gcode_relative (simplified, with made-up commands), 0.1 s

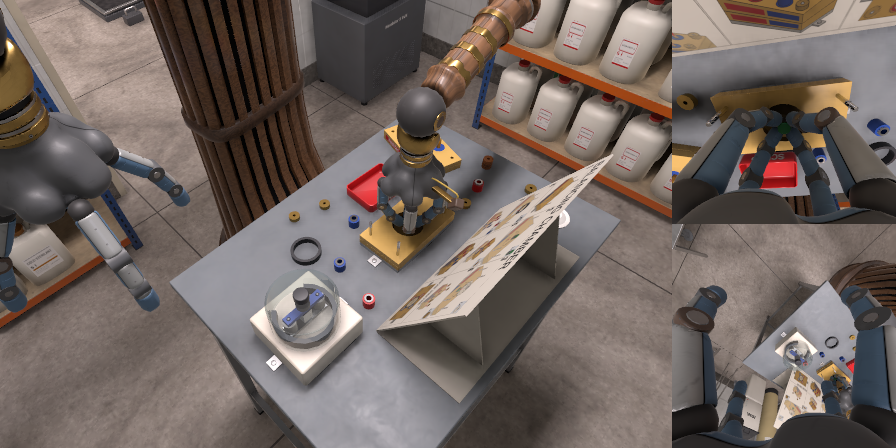R 412 -627 373, 0 0 -100, 10 99 0, 195, tips 0 -110 179, 109 0 179, 0 109 179, -109 0 179. L 553 -129 47, 0 0 -100, 54 -84 0, 15, tips 0 18 179, 18 0 178, 0 -17 178, -17 1 179. Base. Camera 868 -687 816, -43 46 -78, 76 65 -5

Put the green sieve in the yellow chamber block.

T2 G91 G1 X0.0 Y0.5 Z-2.1 A0.0 B0.0 C0.0 S0.7
